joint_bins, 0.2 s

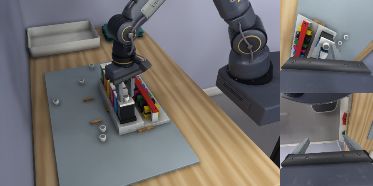R joints -57 19 -6 91 -10 86 53, 308 26 382, 0 0 -100, 0 100 0, 110. L joints 60 17 -35 96 13 50 -79, 68 630 146, -1 0 -100, -35 94 0, 32. Torso joints 563. Base. Camera -573 817 644, 76 -28 -59, -35 -94 0

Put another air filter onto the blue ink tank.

128 128 128 128 128 128 128 255 130 125 126 113 125 146 129 74 128 128 128 128
